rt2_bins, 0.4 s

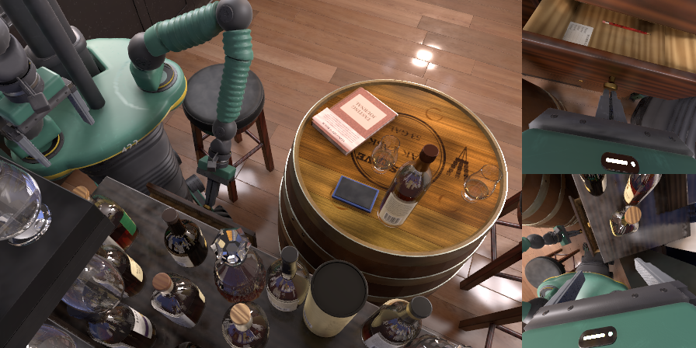R 359 -117 547, 0 0 -100, 31 -95 0, 110. L 423 107 56, 22 -52 -83, -92 -40 0, 3. Base. Camera 979 -86 1172, -41 30 -86, 64 77 -4

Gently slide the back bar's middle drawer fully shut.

0 128 128 128 128 128 128 0 147 84 128 128 128 128 240 128 128 128
